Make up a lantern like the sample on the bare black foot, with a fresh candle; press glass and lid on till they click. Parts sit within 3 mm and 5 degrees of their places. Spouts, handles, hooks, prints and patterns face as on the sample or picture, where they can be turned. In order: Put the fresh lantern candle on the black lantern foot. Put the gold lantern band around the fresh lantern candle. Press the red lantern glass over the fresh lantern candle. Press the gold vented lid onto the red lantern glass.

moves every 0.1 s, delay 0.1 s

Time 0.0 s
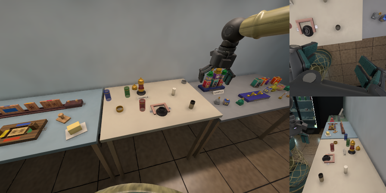C539 R591573373500600500598500482112e636487265

hold
B505500500
B518500500
R500501502 B533500500
B543500500
B543500499
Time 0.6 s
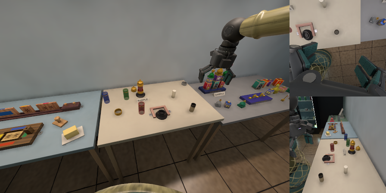C539 R591573373500600500598500482112e636487263

B535500499
B520500500
hold
hold
hold
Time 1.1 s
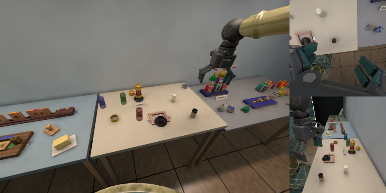C539 R591573373500600500598500482112e636487266

hold
hold
hold
hold
hold
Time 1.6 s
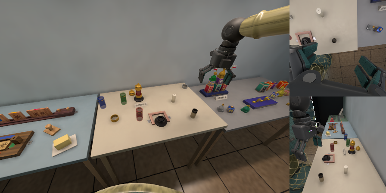C539 R591573373500600500598500482112e636487266

R499501501500500500460
R498508502500500500460
R495517505500500500460
R489526514500500500460
R483531523e489508532
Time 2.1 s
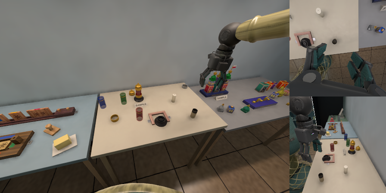C539 R589578375500600500598500482065e635488268

R478530530e485510538
R476527533e480510540
R475524534e477510540
R473522535e476512539
R473521536e476514539
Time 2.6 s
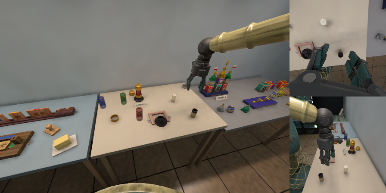C539 R577593392500600499598500482061e625493288

R474522536e476516538
R474525535501501500500e475518537
R475527533
R480528528
R485528521
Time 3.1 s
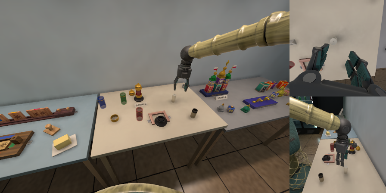C539 R563606410500600499598499481061e611502309

R491524513
R496517506
R499508502
hold
hold
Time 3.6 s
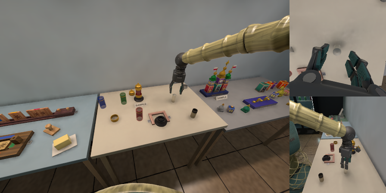C539 R559616416500600500598500481061e605508317

R499508500e504506503
R498516500e503509506
R499524500
R499525500
R499521499500500501500
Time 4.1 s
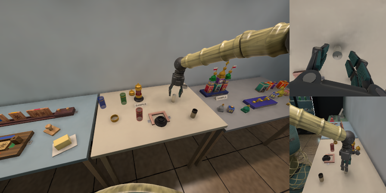C539 R559624416500600500598500481061e606512319

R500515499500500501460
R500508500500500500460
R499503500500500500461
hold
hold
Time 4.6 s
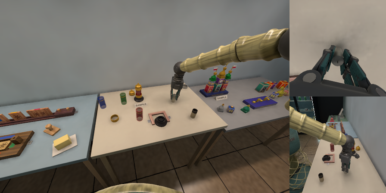C539 R559630416500600500598500481026e606515322

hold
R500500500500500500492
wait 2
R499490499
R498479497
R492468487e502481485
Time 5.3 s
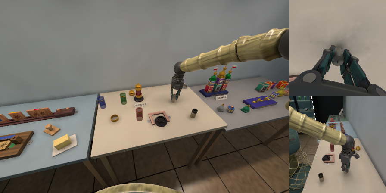C539 R559629415500600500598500481026e606514321

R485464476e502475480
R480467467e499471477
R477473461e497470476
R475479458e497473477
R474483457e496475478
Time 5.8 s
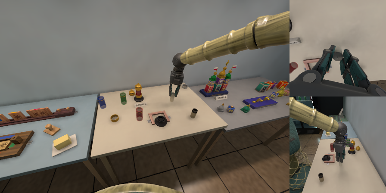C539 R551612401500600501598501481026e606500310

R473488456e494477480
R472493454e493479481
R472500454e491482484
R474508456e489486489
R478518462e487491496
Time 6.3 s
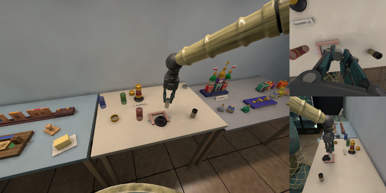C539 R536607377500600501598500481026e602487299

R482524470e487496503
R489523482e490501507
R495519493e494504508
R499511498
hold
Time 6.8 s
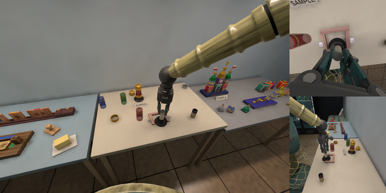C539 R528618363500600500598500481026e596485299

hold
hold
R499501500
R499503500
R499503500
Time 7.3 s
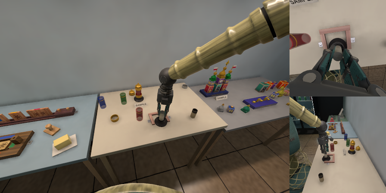C539 R528619363499600500598501481026e596485300

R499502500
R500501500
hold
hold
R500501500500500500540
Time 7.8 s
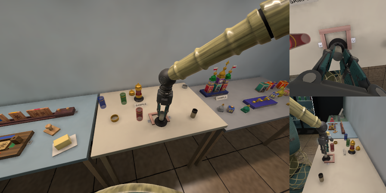C539 R528620363500600500598500481026e595485301

R500500500500500500540
R500500500500500500540
R499498500500500500540
R499490500500500500519
R496481500
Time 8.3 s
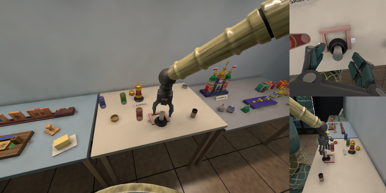C539 R528619363499600500598500481084e595485300

R485474501e495492493
R471472502e486492497
R459478503e475494503
R453486503e468497508
R451493503e465500512
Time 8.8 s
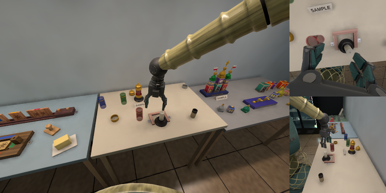C539 R514606364500600500598500481084e590481298

R450498503500500500500e463502514
R450503503e462504515
R450507503e461507515
R451510503e461509516
R452513503e461511516
